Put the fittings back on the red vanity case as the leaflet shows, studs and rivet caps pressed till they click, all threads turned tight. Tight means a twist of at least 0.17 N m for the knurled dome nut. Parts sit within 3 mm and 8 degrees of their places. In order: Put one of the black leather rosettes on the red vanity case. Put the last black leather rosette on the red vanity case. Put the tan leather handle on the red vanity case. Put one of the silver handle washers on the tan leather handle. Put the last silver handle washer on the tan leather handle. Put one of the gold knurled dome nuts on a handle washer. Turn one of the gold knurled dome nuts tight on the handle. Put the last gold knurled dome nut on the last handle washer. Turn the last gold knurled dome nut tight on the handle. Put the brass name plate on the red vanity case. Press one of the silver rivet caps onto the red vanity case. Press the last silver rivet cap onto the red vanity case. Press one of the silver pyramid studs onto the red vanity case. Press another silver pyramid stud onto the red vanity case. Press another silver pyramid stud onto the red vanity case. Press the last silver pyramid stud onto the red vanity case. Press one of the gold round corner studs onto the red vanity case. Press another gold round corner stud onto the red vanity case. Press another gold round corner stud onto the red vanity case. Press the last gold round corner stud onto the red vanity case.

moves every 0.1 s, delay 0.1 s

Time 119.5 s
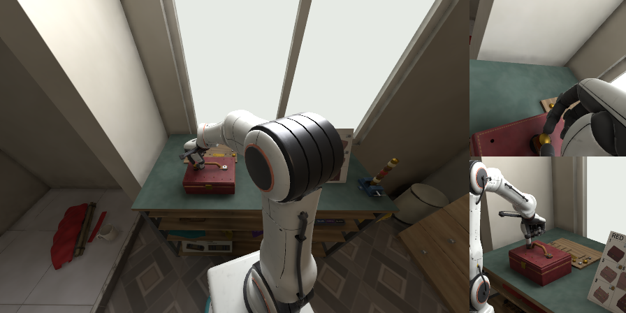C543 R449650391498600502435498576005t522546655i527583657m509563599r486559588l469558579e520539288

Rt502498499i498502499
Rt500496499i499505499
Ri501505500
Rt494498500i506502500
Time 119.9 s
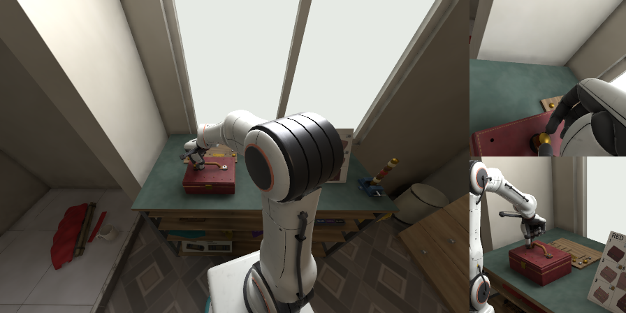C543 R450650391498600502435498576011t524543654i526588657m509563599r486559588l469558579e520539288

Rt489502500i511498500
Rt486506500i513494500
Rt490507500i509494500
Rt495507500i503493500
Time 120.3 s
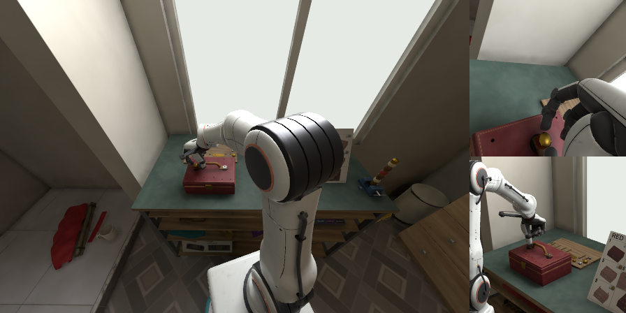C543 R449650391498600501435498576005t512546655i540583657m509563599r486559588l469558579e520539288

Rt499508499i497493499
Rt502509498i495492498
Rt503506498i496495498
Rt503505498
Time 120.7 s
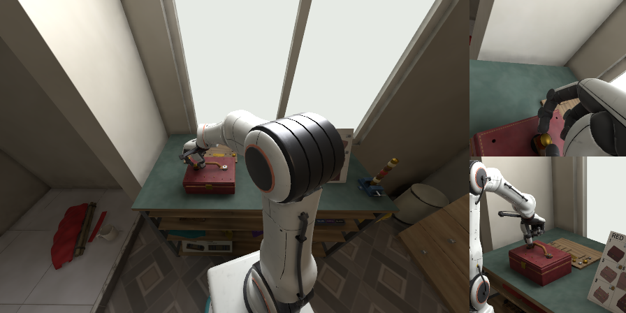C543 R449650391498600502435498576000t513550655i539579658m509563599r486559588l469558579e520538288

Rt504504498i495496497
Rt505504498i494497497
Rt507503498i493497497
Rt507503497i493496496
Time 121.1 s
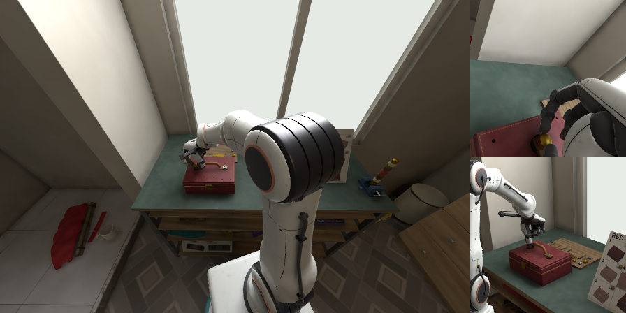C543 R449650391498600502435498576003t517549655i534582658m509563599r486559588l469558579e520538288

Rt507504497i494496496
Rt507505497i495495497
hold
Rt503499500i498501500
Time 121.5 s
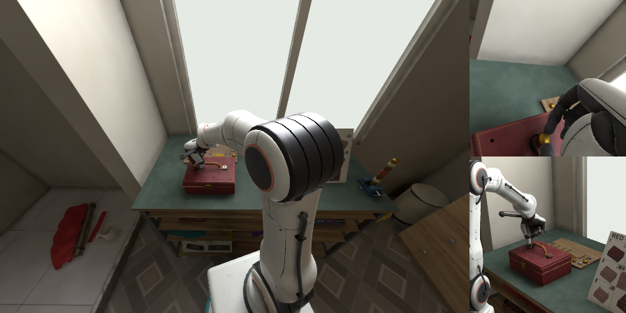C543 R450650391498600502435498576005t523546655i526583657m509563599r486559588l469558579e520539288

Rt501496500i499504500
Rt501495500i500505500
Rt496496500i503504500
Rt491500500i509499500
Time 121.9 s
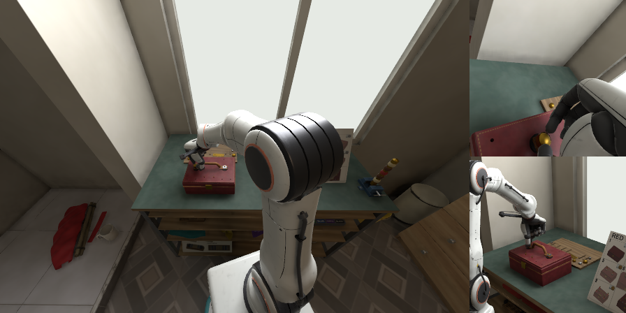C543 R450650391498600502435498576012t523542655i527588657m509563599r486559588l469558579e520539288

Rt486505500i513495500
Rt487507500i511493500
Rt493507499i505494499
Rt498508499i499494499
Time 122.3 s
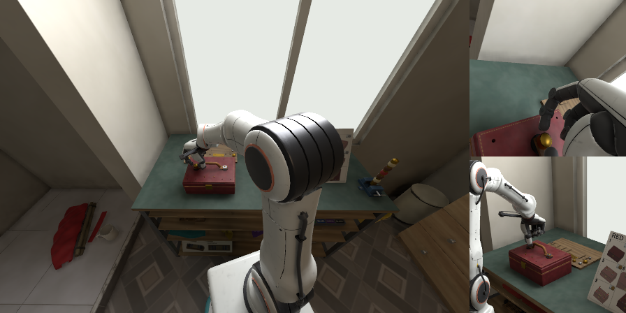C543 R449650391498600501435498576004t512547655i540581657m509563599r486559588l469558579e520538288

Rt502509498i496493498
Rt503507498i496494498
Ri496495498
Rt503505498i495496498
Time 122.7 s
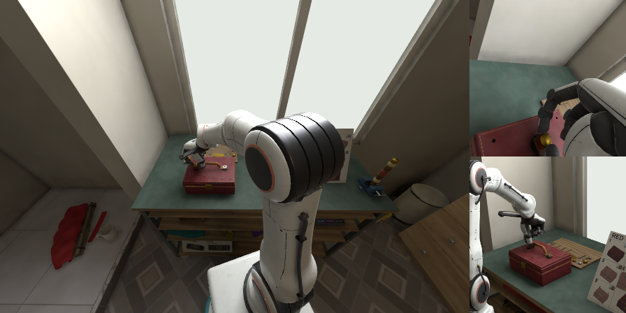C543 R449650391498600502435498576000t513550655i538579657m509563599r486559588l469558579e520538288

Rt505504498
Rt506504497i494497497
Rt507504497i494497497
Rt507504497i493496497
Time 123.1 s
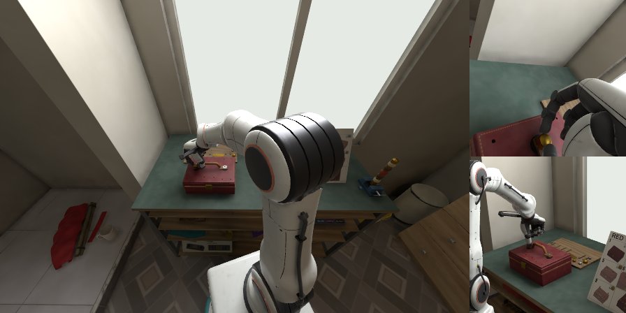C543 R449650391498600502435498576003t518548655i533582658m509563599r486559588l469558579e520539288

Rt506504497i494495497
Rt506505497
Rt503500499i497500499
Rt502498499i499503499
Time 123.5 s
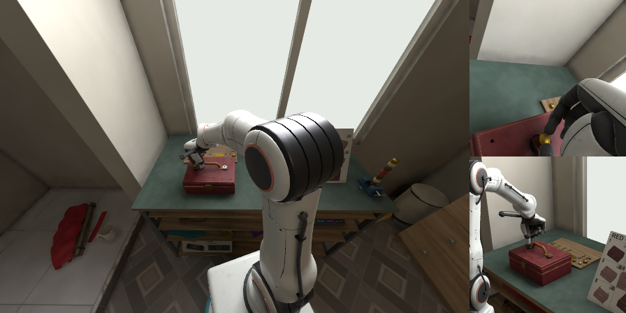C543 R449650391498600502435498576006t523546655i526583658m509563599r486559588l469558579e520539288

Rt501495499i499505499
Rt498496500i502505500
Rt493499500i507501500
Rt487503500i512497500
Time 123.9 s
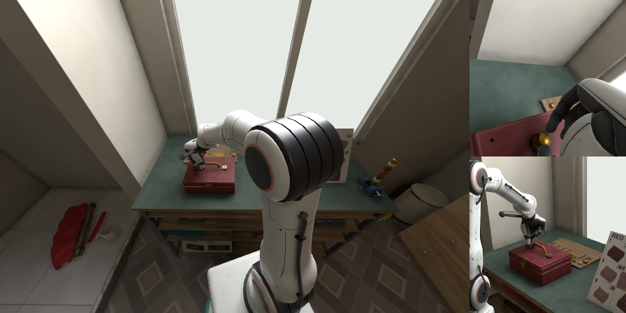C543 R450650391498600502435498576012t521542654i528588657m509563599r486559588l469558579e520539288

Rt486506500i512494500
Rt491507500i508494500
Rt496508499i501493499
Rt500509498i496493498
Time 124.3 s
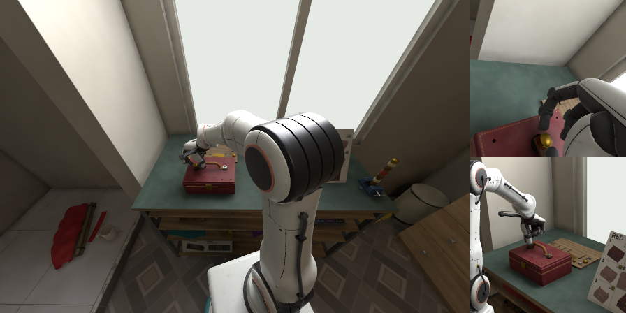C543 R449650391498600502435498576002t512548655i540581657m509563599r486559588l469558579e520538288

Rt502509498i495493498
Rt502506499
Rt503505498i496495498
Rt505504498i495496498
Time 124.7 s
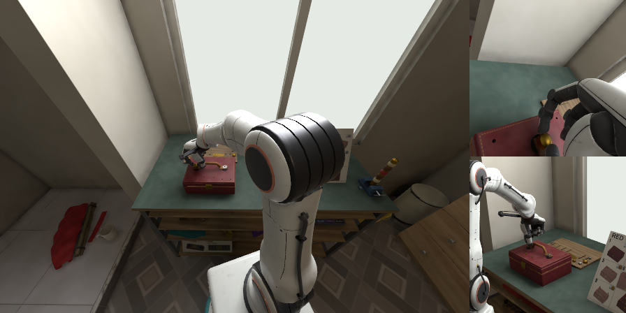C543 R449650391498600502435498576000t513550655i538579657m509563599r486559588l469558579e520538288

Rt506503497i494497497
Rt507504497i494497497
Rt507504497i494496497
Rt506504497i494496497
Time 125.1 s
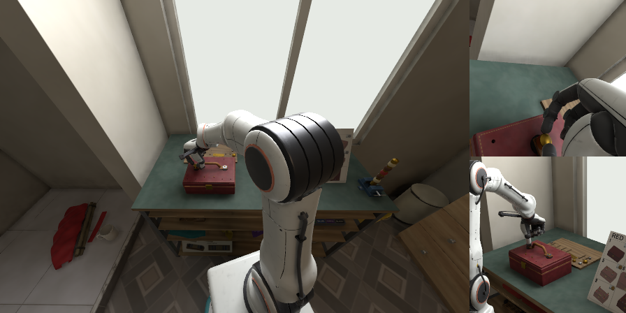C543 R449650391498600502435498576004t519548655i532583658m509563599r486559588l469558579e520539288

Rt506505497i495495497
R502500500t505505497
Rt502499499i498501499
Rt501496500i499504500
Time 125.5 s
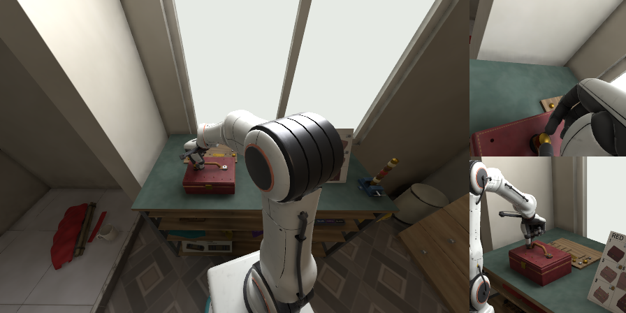C543 R450650391498600502435498576006t524546654i526583657m509563599r486559588l469558579e520539288

Rt500495500i501505500
Rt495497500i505503500
Rt489501500i510499500
Rt486505500i513495500
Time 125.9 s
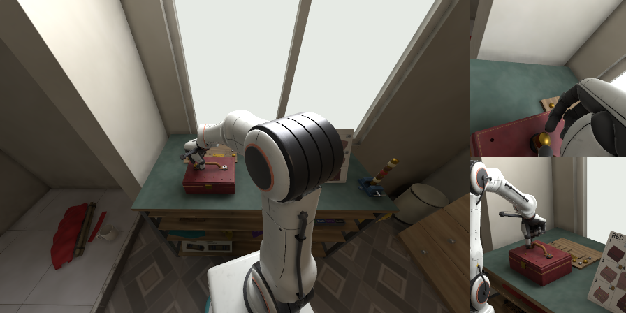C543 R450650391498600502435498576011t519542654i531587657m509563599r486559588l469558579e520539288

Rt488507500i510494500
Rt494507499i504494499
Rt499509499i498493499
Rt502509498i495492498
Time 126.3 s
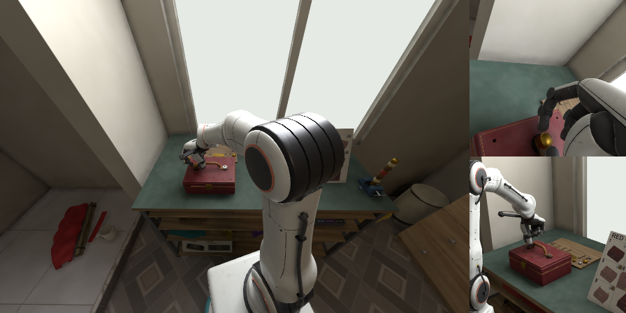C543 R449650391498600502435498576001t512549655i540580657m509563599r486559588l469558579e520538288

Rt503507499
Rt503505499i496495498
Rt504505498i495496497
Rt505504498i494497497
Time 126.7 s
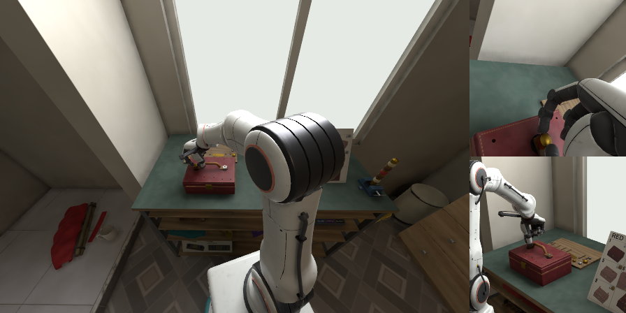C543 R449650391498600502435498576001t514550656i538580658m509563599r486559588l469558579e520538288

Rt506503497i494497497
Rt507504497i494496497
Rt506504497i494496497
Rt506504497i494495497
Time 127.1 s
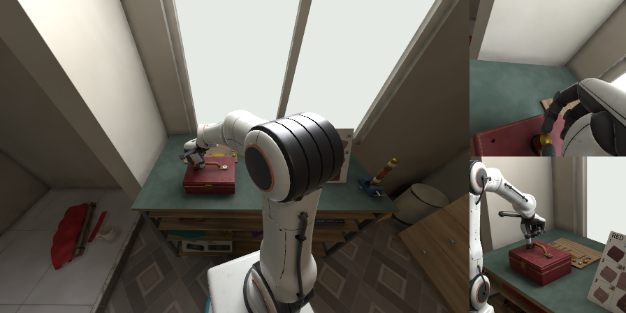C543 R449650391498600502435498576004t520547655i530583658m509563599r486559588l469558579e520539288

Rt506505497i496495497
Rt503499499i498500499
Rt501497499i499503499
Rt501495500i500505500
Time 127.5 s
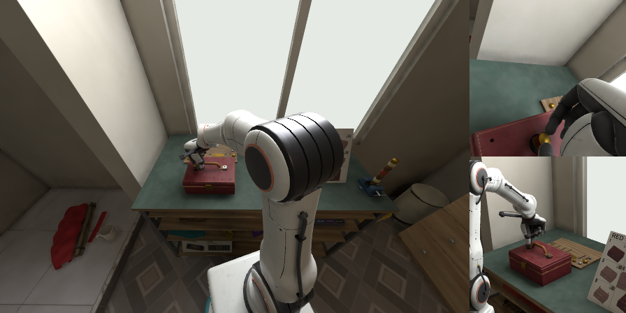C543 R450650391498600502435498576006t524546654i526584657m509563599r486559588l469558579e520539288

Rt497496500i502504500
Rt492499500i508501500
Rt486504500i512496500
Rt486507500i512494500
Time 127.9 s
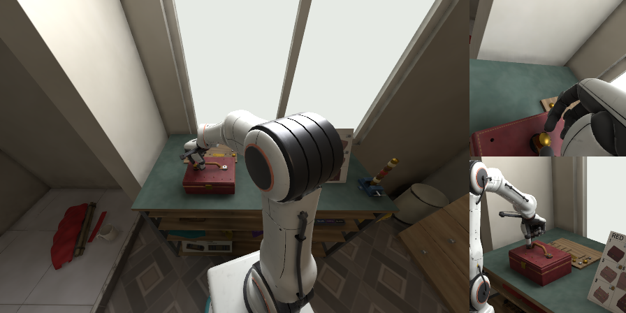C543 R450650391498600502435498576010t516543654i534587657m509563599r486559588l469558579e520539288

Rt492507500i506494500
Rt497508499i501494499
Rt501509498i496493498
Rt502509498i495493498
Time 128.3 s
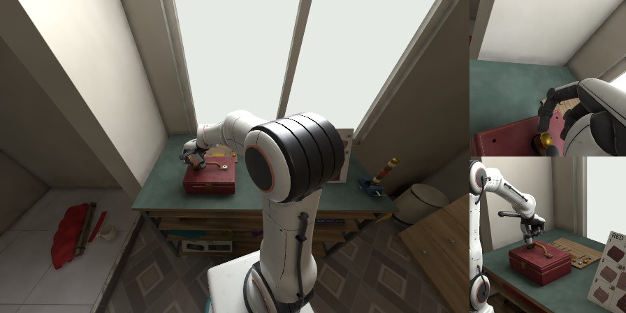C543 R449650391498600502435498576000t513550655i539579657m509563599r486559588l469558579e520538288

Rt502506499
Rt503505498i496495498
Rt505504498i495496497
Rt506503497i494497497
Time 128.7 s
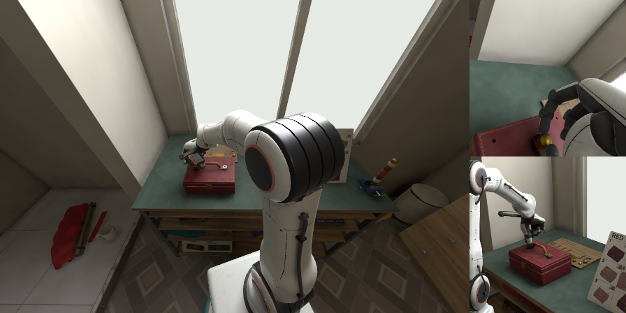C543 R449650391498600502435498576001t514549656i537580658m509563599r486559588l469558579e520538288

Rt507503497i494497497
Rt507504497i494496497
Rt506504497i494495497
R502500500t506505497i495495497
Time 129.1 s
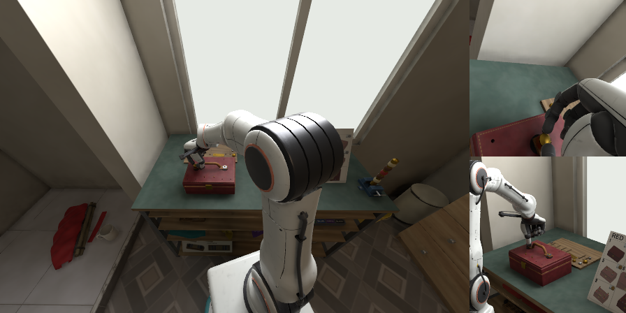C543 R449650391498600502435498576005t521547655i529583658m509563599r486559588l469558579e520539288

Rt505505497
Rt502498499i499502499
Rt501496499i500505499
Rt499496500i501505500
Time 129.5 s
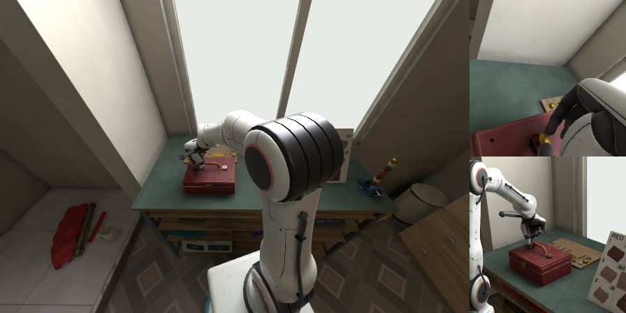C543 R450650391498600502435498576008t524545654i526585657m509563599r486559588l469558579e520539288

Rt494498500i506503500
Rt488502500i511498500
Rt486506500i513494500
Rt490507500i509493500
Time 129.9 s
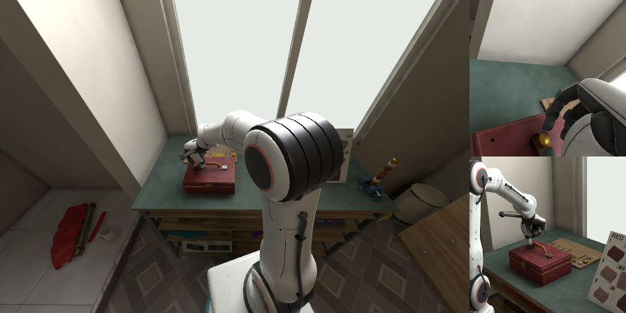C543 R449650391498600501435498576008t514544654i537585657m509563599r486559588l469558579e520539288

Rt495507500i502493500
Rt499508499i497493499
Rt502509498i495493498
Rt502506498
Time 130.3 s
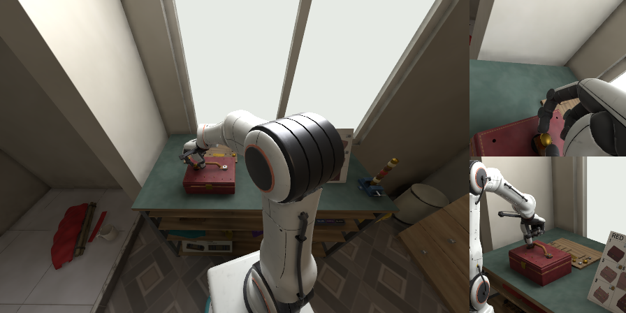C543 R449650391498600502435498576000t513550655i539579657m509563599r486559588l469558579e520538288

Rt503505498i496496497
Rt504504498i495496497
Rt505504498i494497497
Rt507503498i494497497
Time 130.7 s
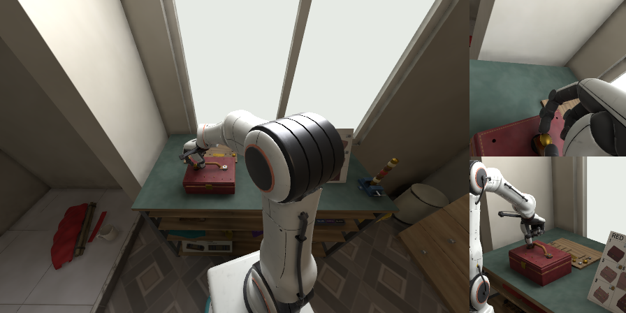C543 R449650391498600502435498576002t515549656i536581658m509563599r486559588l469558579e520539288

Rt507504497i494496497
Rt506504497i494495497
Rt506504497i495495497
Rt506505497
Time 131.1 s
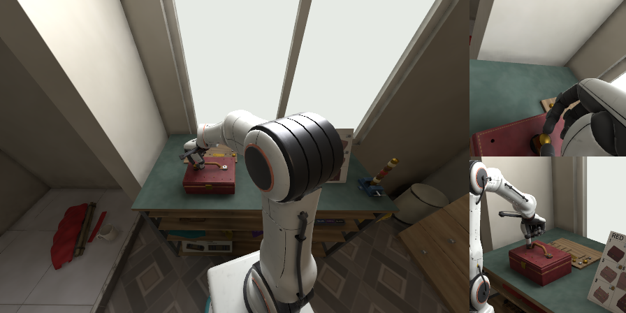C543 R449650391498600502435498576005t522546655i528583658m509563599r486559588l469558579e520539288

Rt503499499i498501499
Rt501497499i499504499
Rt500495499i499505499
Rt496496500i503504500
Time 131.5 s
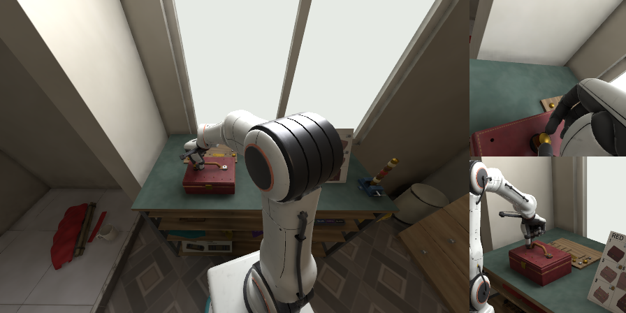C543 R450650391498600502435498576010t524543654i526587657m509563599r486559588l469558579e520539288

Rt491500500i509500500
Rt486505500i513495500
Rt487507500i511493500
Rt493507500i505493500
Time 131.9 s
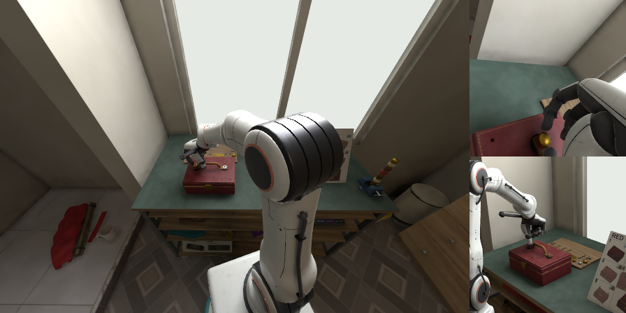C543 R449650391498600501435498576007t513545655i539584657m509563599r486559588l469558579e520539288

Rt498508499i499493499
Rt502509498i496493498
Rt503507498i496495498
hold
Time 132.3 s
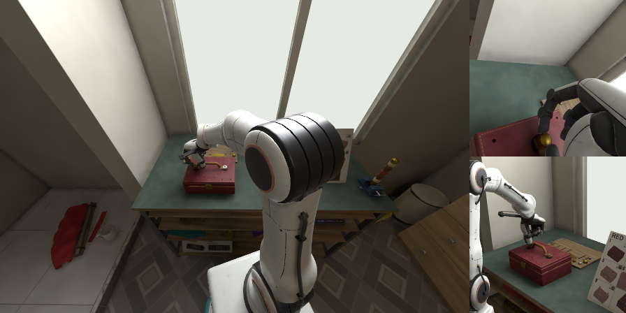C543 R449650391498600502435498576000t513550655i539579657m509563599r486559588l469558579e520538288

Rt503505498i495496498
Rt505504498i495496498
Rt506503498i494497497
Rt507504498i494496497
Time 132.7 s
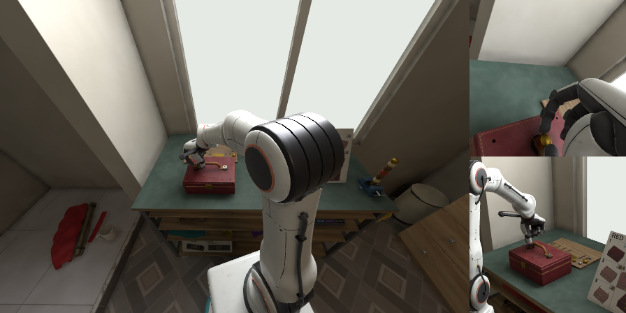C543 R449650391498600502435498576002t516548655i535581658m509563599r486559588l469558579e520539288

Rt507504497i494496497
Rt506504497i494495497
Rt506505497i495495497
Rt503500499i496500499
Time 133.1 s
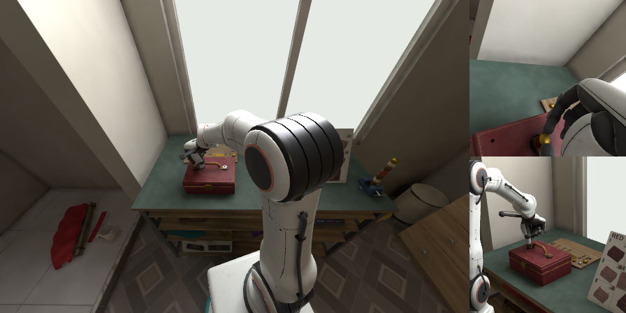C543 R449650391498600502435498576005t522546655i527583658m509563599r486559588l469558579e520539288

Rt502498499i499503499
Rt501495499i500505499
Rt498496500i502505500
Rt493498500i507501500
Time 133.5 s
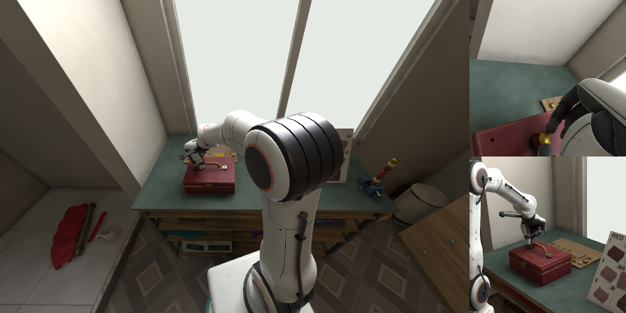C543 R450650391498600502435498576011t524542654i526588657m509563599r486559588l469558579e520539288

Rt488503500i512497500
Rt486506500i513494500
Rt491507500i508494500
Rt496508499i501493499
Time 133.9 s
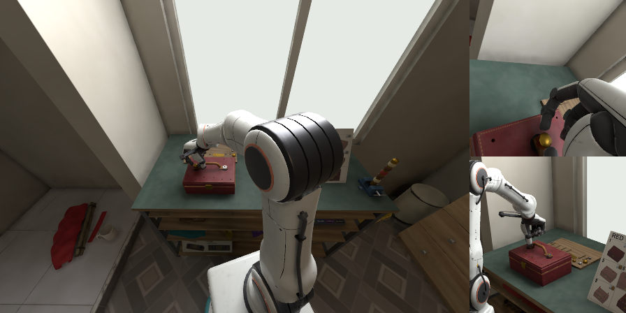C543 R449650391498600501435498576005t512546655i541583657m509563599r486559588l469558579e520539288

R502500502t500509498i496493498
Rt502509498i495492498
Rt502506499i496495499
Rt503505499i496496498
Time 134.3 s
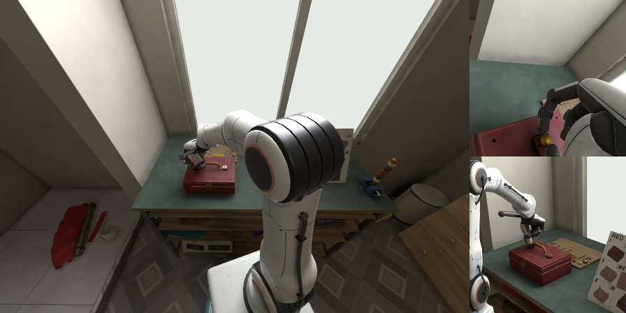C543 R449650391498600502435498576000t513550655i539579657m509563599r486559588l469558579e520539288

Rt504504498i495497497
Rt506504498i494497497
Rt507503497i494497497
Rt507504497i494496497
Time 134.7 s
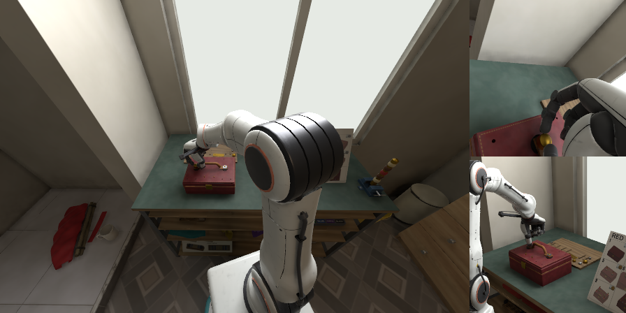C543 R449650391498600502434498576003t518548655i533582658m509563599r486559588l469558579e520539288

Rt506504497i494496497
R502500500t506505497i495495497
Rt506505497i497495497
Rt503504498i499496498
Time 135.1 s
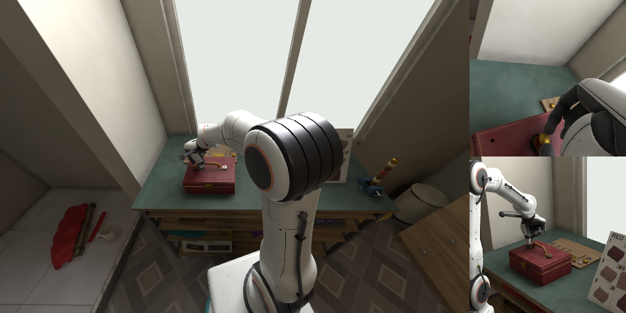C543 R449650391498600502435498576005t523546655i526583657m509563599r486559588l469558579e520539288

Rt502500499i500501499
Rt501496500i500505500
Rt501495500
hold
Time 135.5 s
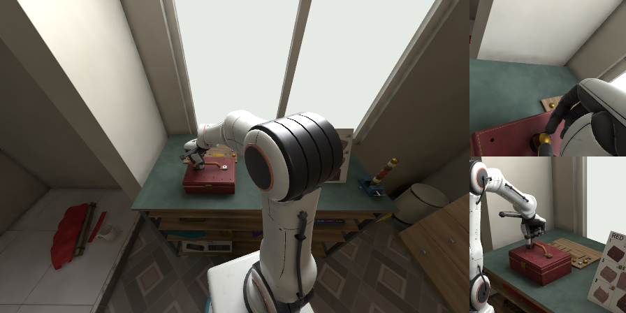C543 R450650391498600502435498576010t524543654i526587657m509563599r486559588l469558579e520539288

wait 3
Rt500501500i499501500m500499502r500500501
Rt500502500i499502499m500499506r500498504l500500502
Rm500499506r500498505
Ri499502499m500500503l500500502
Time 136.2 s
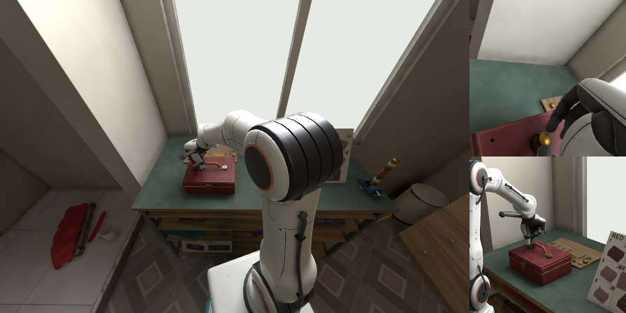C543 R450650391498600502435498576012t524542655i525590657m509562603r486557591l469558580e520539288

R500499500499500499500m500500501r500500502l500499502
R500500500499500498500m500500501
R500502500
R501504499t500499500l501499501
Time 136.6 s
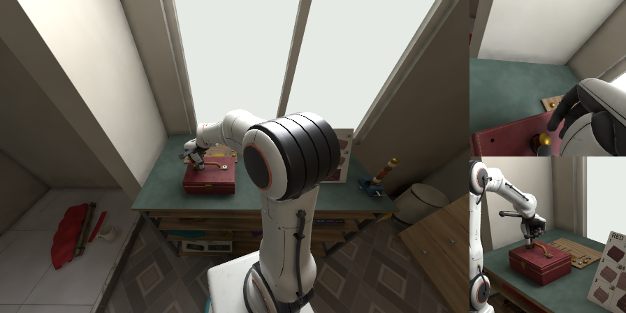C543 R449651391500600501435500576012t524543655i524591656m509562605r486557594l469557582e519539289

R501505499
R501504499l501499501
Rl501499501
hold
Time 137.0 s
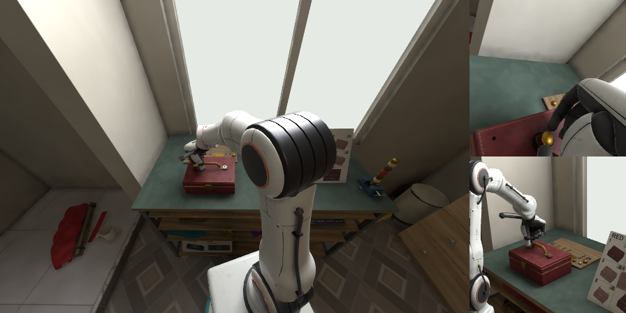C543 R449653391500600501435500576013t524542655i524591656m509562606r486557594l470556584e519539290

Rt500501500i500499500l500500501
Rt500505500i500495500
hold
Rt500499500i500495500
Ri500495500
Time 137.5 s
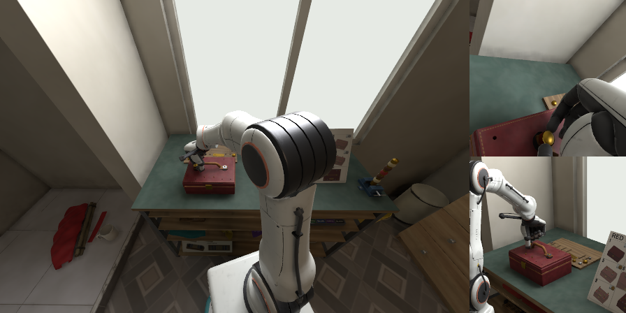C543 R449653391500600501435500576009t524543655i525587657m509562606r486557594l470556585e519539290

hold
Rt501506498i501495498m500500499r500500499l500500499
Rt501515494i502488493m500500496r500500496l501500496
Rt502522490i504481488m500499495
Rt502521490i504481488m500500495r500500496l501501496
